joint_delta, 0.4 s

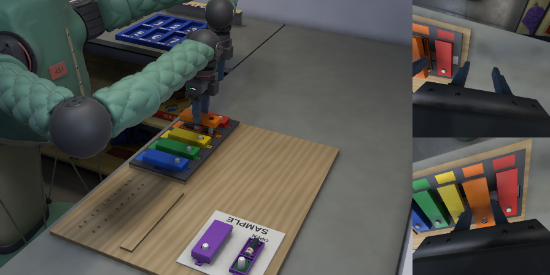R joints 100 36 -91 121 -80 90 -88, 608 -35 894, -1 0 -100, 12 99 0, 41. L joints 108 48 -95 126 104 -90 70, 597 138 933, 0 0 -100, 13 99 0, 50. Torso joints 470. Camera 1011 -1269 1579, -26 83 -50, 95 32 4

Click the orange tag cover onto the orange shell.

R499504500502499500498488 L499497500499499501502500
